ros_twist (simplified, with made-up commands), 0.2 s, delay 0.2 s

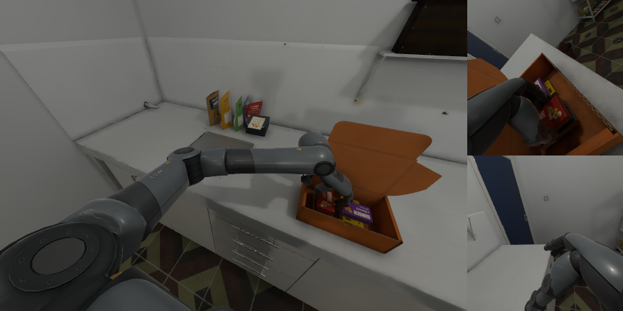R 267 -472 350, 74 -13 -66, -10 -99 9, 96, tips 17 -13 122, 29 106 123, 6 107 125, -18 107 121. L 541 -127 58, 12 0 -99, 2 100 1, 49, tips 17 -12 124, 26 -77 125, 6 -78 125, -13 -42 56. Base. Head 24 40. Camera 128 35 511, 70 32 -64, 41 -91 0

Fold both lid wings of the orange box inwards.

right_twist: {linear: {x: 0.000, y: 0.000, z: 0.000}, angular: {x: 0.00, y: 0.00, z: 0.00}}
right_gripper: {position: 0.096}
right_thumb: {thumb_x: 0.000, thumb_y: 0.000, thumb_z: 0.000}
right_index: {index_x: 0.000, index_y: 0.000, index_z: 0.000}
right_middle: {middle_x: 0.000, middle_y: 0.000, middle_z: 0.000}
right_ring: {ring_x: 0.000, ring_y: 0.000, ring_z: 0.000}
left_twist: {linear: {x: -0.016, y: 0.003, z: 0.190}, angular: {x: 0.00, y: 0.00, z: 0.00}}
left_gripper: {position: 0.061}
left_thumb: {thumb_x: 0.000, thumb_y: 0.000, thumb_z: 0.000}
left_index: {index_x: 0.005, index_y: -0.013, index_z: 0.000}
left_middle: {middle_x: 0.000, middle_y: -0.013, middle_z: 0.000}
left_ring: {ring_x: 0.000, ring_y: 0.005, ring_z: 0.020}
cmd_vel: {linear: {x: 0.000, y: 0.000}, angular: {z: 0.00}}
head: {pan: 0.00, tilt: 0.00}
